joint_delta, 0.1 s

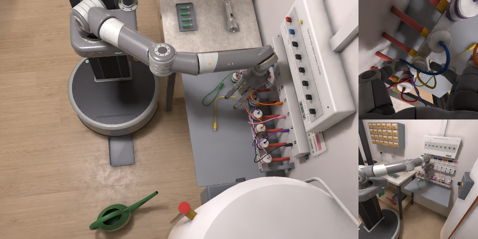R joints -39 79 81 53 135 -102 3, 362 688 138, 3 8 -100, 51 -86 -5, 53, tips 0 -39 161, 30 124 158, 0 37 164, -30 125 157. Torso joints 735. Base. Camera 955 191 1597, -30 9 -95, 11 99 6

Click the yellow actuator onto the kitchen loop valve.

R507496504507505502500499t500500501i500502499m500500500r500500500 B500500500
